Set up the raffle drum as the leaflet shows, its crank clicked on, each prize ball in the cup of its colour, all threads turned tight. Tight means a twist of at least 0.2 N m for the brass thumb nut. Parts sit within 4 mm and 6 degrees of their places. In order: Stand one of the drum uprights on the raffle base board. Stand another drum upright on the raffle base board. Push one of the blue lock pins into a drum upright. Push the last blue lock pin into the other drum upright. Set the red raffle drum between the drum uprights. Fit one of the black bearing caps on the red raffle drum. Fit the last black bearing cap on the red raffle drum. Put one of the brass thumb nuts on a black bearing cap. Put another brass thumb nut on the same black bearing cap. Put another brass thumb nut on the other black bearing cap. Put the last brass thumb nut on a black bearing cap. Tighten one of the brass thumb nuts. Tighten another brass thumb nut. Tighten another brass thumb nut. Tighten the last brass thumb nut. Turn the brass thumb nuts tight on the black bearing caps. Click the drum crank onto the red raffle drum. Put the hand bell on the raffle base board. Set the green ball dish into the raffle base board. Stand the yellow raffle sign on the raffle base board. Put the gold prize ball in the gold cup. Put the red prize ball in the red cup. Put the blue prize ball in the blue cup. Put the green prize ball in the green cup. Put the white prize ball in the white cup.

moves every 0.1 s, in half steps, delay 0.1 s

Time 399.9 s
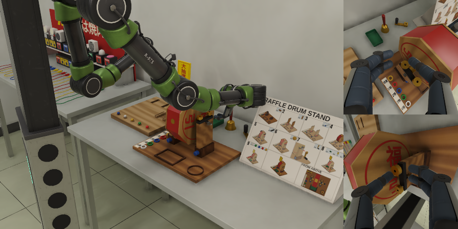C524 R539662622456577547553564445030t500476645i512523646m488523646e501609545 L503650664564576494509485402029t500524645i512477646m488477646e407627621

L476538502430462535500
L480540499432466535500
L484540495434470532500
L490536495442476528500
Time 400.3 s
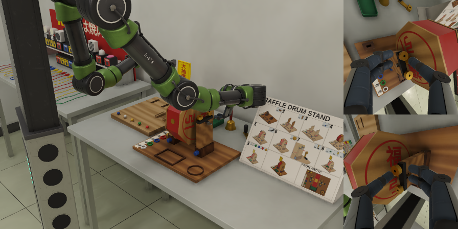C524 R539662622456577547553564445030t500476645i512523646m488523646e500609545 L499657664552582475535453419029t500524645i512477646m488477646e409627625

L494532494449480523500
L498526494461484519500
L500518494471488514500
L502510494482492507500
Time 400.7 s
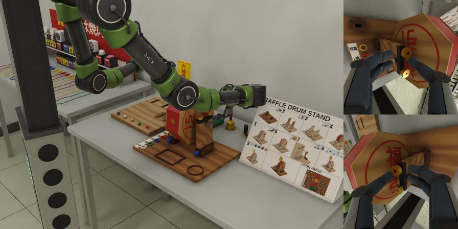C524 R539662622456577547553564445030t500476645i512523646m488523646e500609545 L498662663545578457550438440029t500524645i512477646m488477646e411626628

hold
hold
hold
R507498542 L493498456
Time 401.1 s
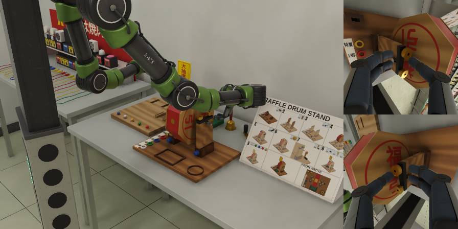C524 R539662622456577547553564445030t500476645i512523646m488523646e500609545 L498663662545576454553436445029t500524645i512477646m488477646e412626629

R511498577500498500500 L493496418
R490498565 L514496433
R459498513 L541496483500500500500
R436500464 L562496532
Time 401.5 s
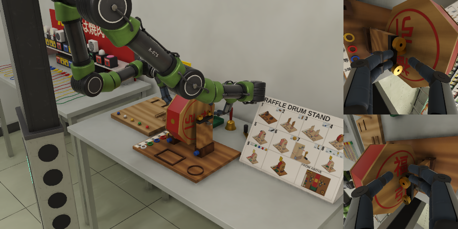C524 R539662632455577546554564446030t500476645i512523646m488523646e506602552 L499663653545577454553436445029t500524645i512477646m488477646e408627623

R432498434 L562496560
R441500424500500502500m500496500 L553496573
R486498445m500495499 L509496549i500505499
R531500482i500497500m500498500 L467498516i500502500
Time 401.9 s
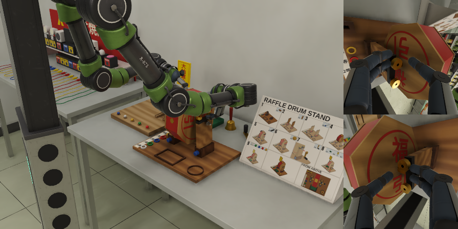C524 R530662622456577546554564445031t500476645i512525647m488524647e493614543 L508663663545577454553436445031t500524645i512476647m488475647e416625632

R562498524 L436500474
R570498552 L428500445
R560498562 L435498432
R532496558 L462498436
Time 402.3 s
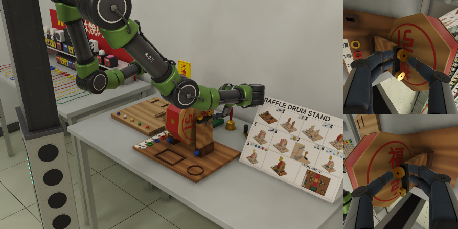C524 R539663626455576546553565446030t500476645i512523647m488523647e501608546 L499663659545577454553436445030t500524645i512477647m488477646e412626628

R499496542 L495498452
R462498508 L531498488
R440498476 L557498520
R426500449 L569498548
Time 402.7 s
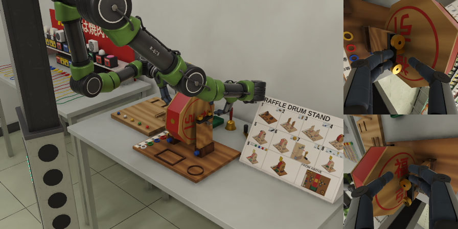C524 R539662632455577546554564445029t500476645i512523647m488523647e507600553 L499663653545577454553436445030t500524645i512477647m488477646e407627622

R431498428 L565498568
R447504425 L549498571
R495500452 L501496544i500505499
R540500491 L458498507i500501500
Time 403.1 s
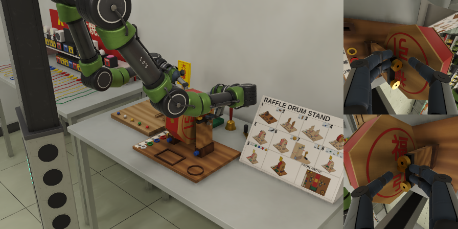C524 R530662622456577546554564445030t500476645i512524647m488524647e493614543 L508663663545577454553436445031t500524645i512476647m488475647e417625632

R564498530 L432498466
R570498554 L428498441
R556496562 L439498432
R526496558 L470498436
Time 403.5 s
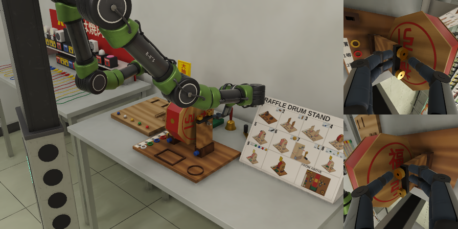C524 R540663627455576546553565446030t500476645i512523647m488523647e502607547 L499663658545577454553436445030t500524645i512477647m488477646e412626628

R490498537 L503498458
R458500501 L538498494
R436498468 L560500526
R426498443 L568498552
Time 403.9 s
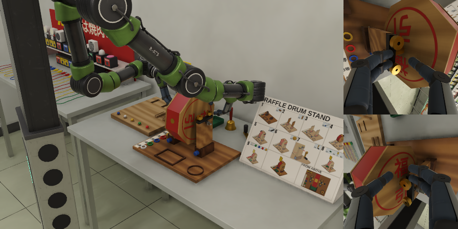C524 R539663632455577546554564445030t500476645i512523647m488523647e506601553 L500663653545577454553436445030t500524645i512477647m488477646e408627622

R433498424 L563498572
R455502431 L541498567i500506499
R503502460 L495496540
R546500501 L452498497m500503500
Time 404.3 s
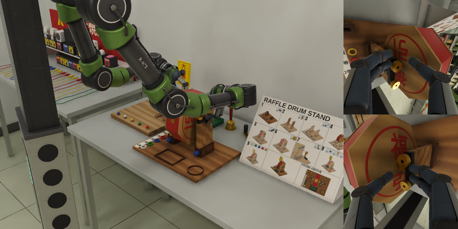C524 R530662621456577546554564445030t500476645i512524647m488524647e492614542 L508663663545577454553436445031t500524645i512476647m488476646e417625633

R566498536 L431498460m500501500
R570498558 L426500437
R550496563 L445498431
R520496557 L474498438
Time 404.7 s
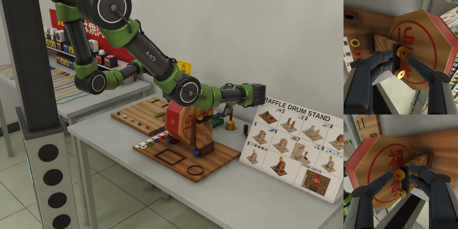C524 R541663627455576546553565446030t500476645i512523647m488523647e503606548 L498663658545577454553436445030t500524645i512477647m488477646e411627627

R482498529 L512498465
R454498495 L542500503
R433498462 L564498534
R428498439 L568498556
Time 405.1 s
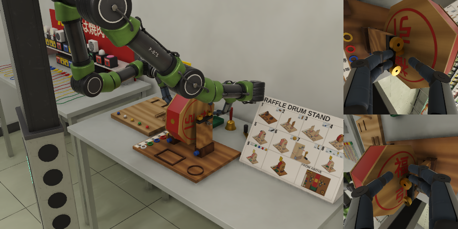C524 R538662632455577546554564445030t500476645i512523647m488523647e506602552 L500663653545577454553436445030t500524645i512477647m488477646e408627622

R433500420 L561498574
R464502434 L530498560i500507499
R512502465 L484496531
R553498509 L445498488i500501500
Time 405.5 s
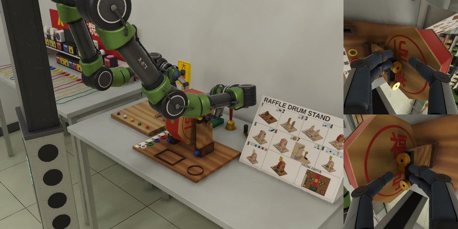C524 R530662621456577546554564445030t500476645i512524647m488523647e492615542 L508663664545577454553436445031t500524645i512477647m488476647e417625633

R569498542 L429498455
R568498562 L430498434
R544496563 L452498433
R514496553 L482498443
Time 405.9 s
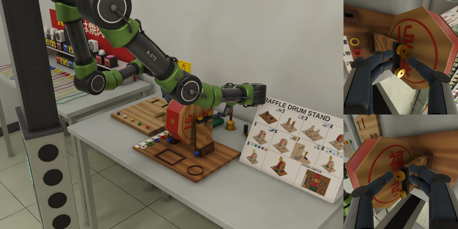C524 R541663628455576546553565446030t500476645i512523647m488523647e503606548 L498663657545577454553436445030t500524645i512477647m488477646e410627626

R475498524 L518500473
R449500487 L547500509
R429498459 L565498538
R428498435 L566498560
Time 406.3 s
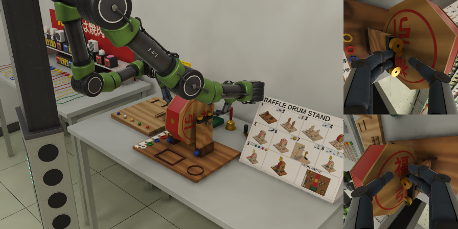C524 R538662631455577546554564445030t500476645i512523647m488523647e505602552 L501663654544577454553436445030t500524645i512477647m488477646e408627623

R435500420 L559496576
R476502439m500495499 L522498555i500507499
R522502472 L477496524
R559498516m500499500 L441500480i500501500
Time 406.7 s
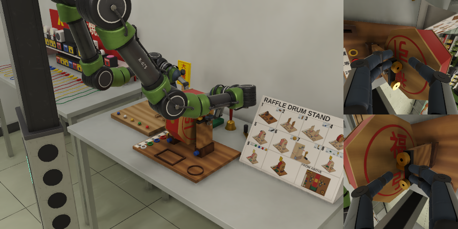C524 R530662621456577546554564445030t500476645i512524647m488523647e491615542 L508663664545577454553436445030t500524645i512477647m488476647e418625634

R569498548 L429498451
R564498564 L431498432
R538496562 L456498435
R507496548 L488498447
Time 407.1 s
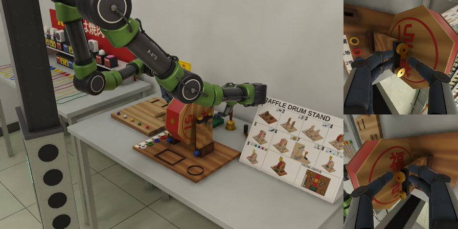C524 R541663628455576546553565446029t500476645i512523647m488523647e504605549 L497663657545577454553436445030t500524645i512477647m488477646e410627626

R469498514 L525498480
R443498482 L553498515
R427498453 L567498542
R429498430 L564498564
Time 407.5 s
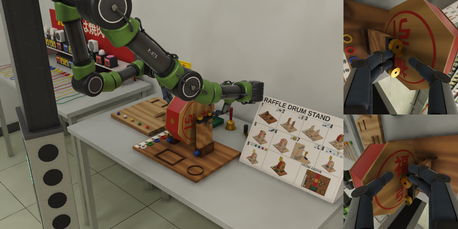C524 R537662631455577546554564445030t500476645i512523647m488523647e504603551 L501663654544577454553436445030t500524645i512477647m488477646e409627623

R439502422 L555498575
R486502447 L511498549i500507498
R529502480 L471498518i500502499m500504500
R549498513 L449500485
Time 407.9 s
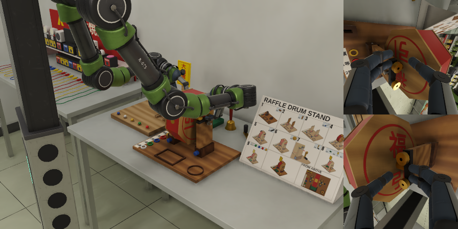C524 R531662621455577546554564445030t500476645i512524647m488523647e491615541 L508663664545577454553436445030t500524645i512477646m488476647e418625634

R542496525 L454498469
R523496521 L470498474
R511498511 L485498483
Lm500499500
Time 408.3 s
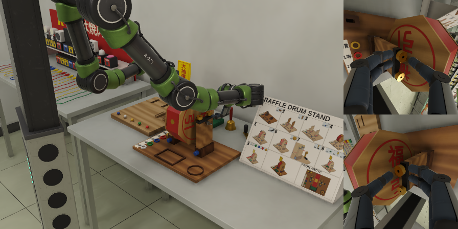C524 R537662624455576546553565445030t500476645i512523647m488523647e500609546 L501663661545577454553436445029t500524645i512477646m488478647e413626629

hold
hold
R498498498
R505498518 L491498479
R520498553 L478498445
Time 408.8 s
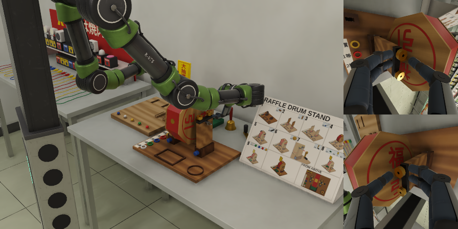C524 R538662625455576546554564445030t500476645i512523647m488523647e500608546 L501663660545577454553436445030t500524645i512477646m488477647e412626628

R512496555 L486498441
R479496521 L516498475
R446498477 L549498519
R432498444 L564498552
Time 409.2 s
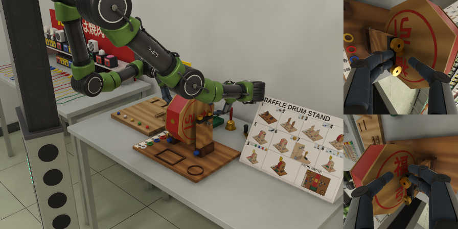C524 R539662632455576546554564445029t500476645i512523647m488523647e505603552 L500663653545577454553436445030t500524645i512477646m488477647e409627623

R433500422 L561498574
R464504434 L530500560i500506500
R512502465 L484498531i500502500m500504499
R553498509 L445500488
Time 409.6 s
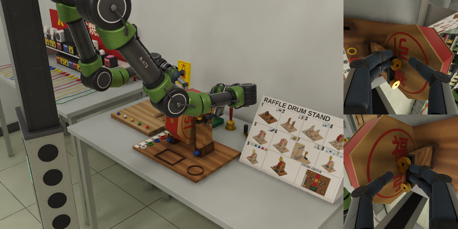C524 R530662622456577546554564445030t500476645i512524647m488523647e492615542 L508663663545577454553436445031t500524645i512476646m488475647e417625633

R569498544 L429498453m500501500
R568498562 L427498433
R544496563 L452498433
R511496551 L484498443
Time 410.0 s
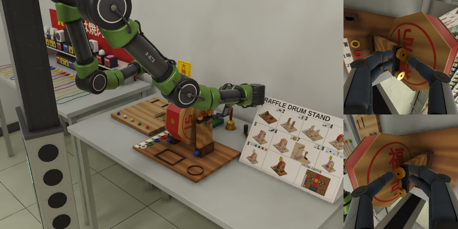C524 R540663627455576546553565446030t500476645i512523647m488523647e504605548 L499663659545577454553436445030t500524645i512477647m488477647e410627626

R471498520 L523498476
R445500484 L551498511
R429498455 L567498540
R429498432 L566498562
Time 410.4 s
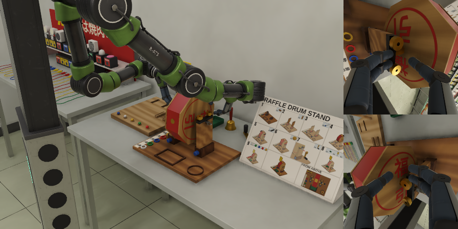C524 R539662632455577546554564445029t500476645i512523647m488523647e505603552 L500663653545577454553436445030t500524645i512477647m488477647e409627623

R437502422 L557498576
R480502443 L516498553i500507499
R525502478 L471498520i500502500
R562498522 L438500476
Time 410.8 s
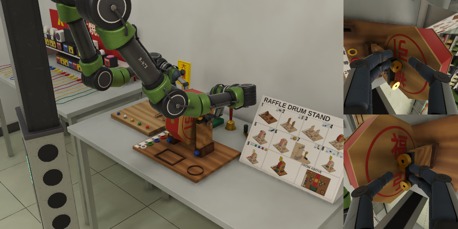C524 R530662621456577546554564445030t500476645i512524647m488523647e491615542 L508663664545577454553436445031t500524645i512476647m488475647e418625634

R572498551 L426498445
R564496564 L433498430
R534496560 L462498434
R499496544 L495498450
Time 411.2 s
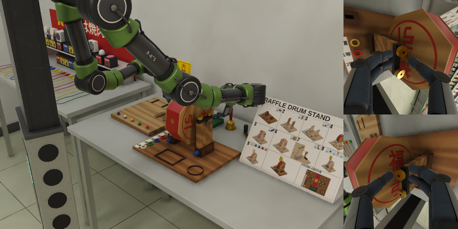C524 R541663628455576546553565446030t500476645i512523647m488523647e505604550 L498663658545577454553436445030t500524645i512477647m488476647e410627625

R462498508 L531498486
R440498476 L555498520
R426498447 L567498548
R431498428 L565498568
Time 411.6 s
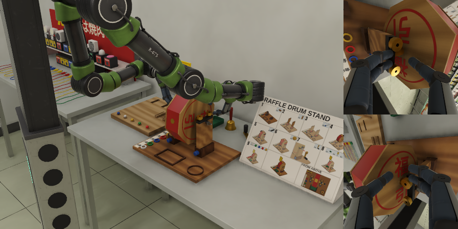C524 R538662631455577546554564445030t500476645i512523647m488523647e503604551 L501663653544577454553436445030t500524645i512477647m488477647e409627624

R445504425 L549498571
R495502452 L503498544i500505499
R540500491 L460500507m500504499
R566498532 L432500466i500501500m500502500
